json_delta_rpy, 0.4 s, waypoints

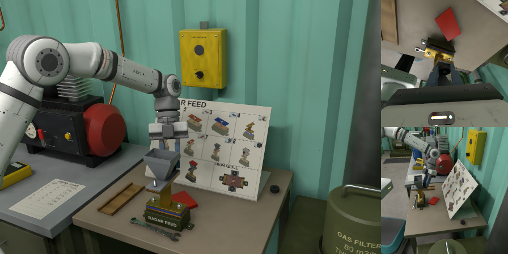R 596 -38 163, -29 -30 -91, 72 -69 0, 28. Camera 68 -677 612, 64 67 -38, 71 -71 -5

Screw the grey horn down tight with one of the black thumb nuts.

{"arm": {"position": {"x": 0.3, "y": -0.8, "z": 0.2}, "rotation": {"roll": 0.0, "pitch": 0.0, "yaw": -14.7}, "grip": 0.17}}
